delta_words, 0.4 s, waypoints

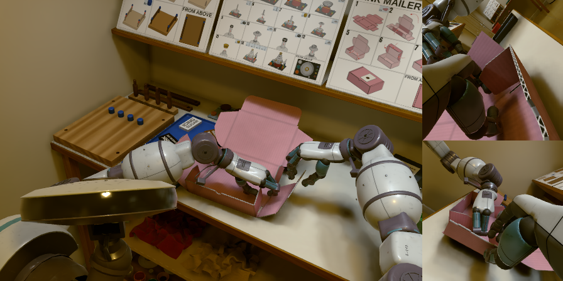R 267 911 1112, -28 95 17, -83 -33 46, 23, tips 22 36 153, 30 79 154, 6 80 154. L 171 1008 1148, 44 88 19, -84 34 42, 17, tips 24 -32 133, 26 -84 135, 8 -54 92. Base. Camera 1852, 0 57 82, 100 0 0

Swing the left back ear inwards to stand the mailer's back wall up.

R left 4 down 14 away 2 tipleft 1 open 2t499499500i500501500m500500499 L right 0 open 1t500501500i500500500m500500500 B500500500
